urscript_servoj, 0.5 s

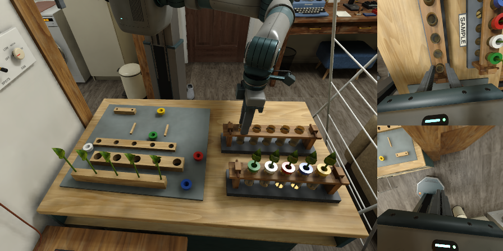R joints 127 38 -86 128 130 -93 92, 373 -141 1259, 0 0 -100, 0 -100 0, 2. L joints 75 84 -76 86 90 -88 -68, 486 679 981, 0 -3 -100, 94 34 -1, 36. Torso joints 749. Base. Camera 998 744 1485, -62 -33 -71, -43 90 -5
servoj([2.2162, 0.6654, -1.4959, 2.2264, 2.2620, -1.6245, 1.6015]) # right
rq_move(251) # right
servoj([1.3053, 1.4690, -1.3298, 1.4992, 1.5778, -1.5411, -1.1926]) # left
rq_move(183) # left
set_torso([0.749])
set_base([0.000, 0.000, 0.0000])

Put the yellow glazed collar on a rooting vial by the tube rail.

rq_move(243) # right
servoj([1.3265, 1.4726, -1.2793, 1.7257, 1.5792, -1.6186, -0.9668]) # left
rq_move(162) # left
set_base([0.000, 0.000, 0.0002])
